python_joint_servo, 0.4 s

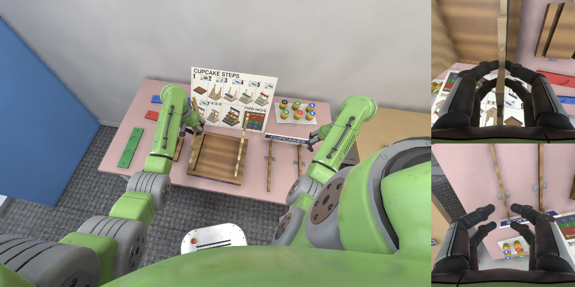R joints 45 -5 44 72 57 -144 -45, 375 -495 200, 0 0 -100, 55 84 0, 26, tips 18 -21 146, 18 21 147, -18 21 147, -18 -21 147. L joints -18 17 23 64 49 -117 -54, 570 -5 175, 8 -21 -97, 38 91 -17, 3, tips 19 7 146, 18 -11 146, -18 -11 146, -18 8 146. Torso joints 826. Base. Camera 97 -14 894, 47 -8 -88, -17 -98 0
right.servo_j([0.792, -0.092, 0.776, 1.253, 0.996, -2.514, -0.790])
right.gripper.move(0.026)
right.move_thumb(0.018, -0.021, 0.146)
right.move_index(0.018, 0.021, 0.147)
right.move_middle(-0.018, 0.021, 0.147)
right.move_ring(-0.018, -0.021, 0.147)
left.servo_j([-0.306, 0.295, 0.400, 1.112, 0.862, -2.037, -0.938])
left.gripper.move(0.003)
left.move_thumb(0.019, 0.007, 0.146)
left.move_index(0.018, -0.011, 0.146)
left.move_middle(-0.018, -0.011, 0.146)
left.move_ring(-0.018, 0.008, 0.146)
torso.move(0.826)
base.move(0.000, 0.000, 0.000)

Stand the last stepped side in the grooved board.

right.servo_j([0.793, -0.093, 0.777, 1.254, 0.997, -2.514, -0.791])
left.servo_j([-0.308, 0.304, 0.359, 1.093, 0.830, -1.959, -0.992])
left.gripper.move(0.000)
left.move_thumb(0.018, -0.026, 0.123)
left.move_index(0.018, 0.035, 0.108)
left.move_middle(-0.018, 0.035, 0.110)
left.move_ring(-0.018, -0.036, 0.110)
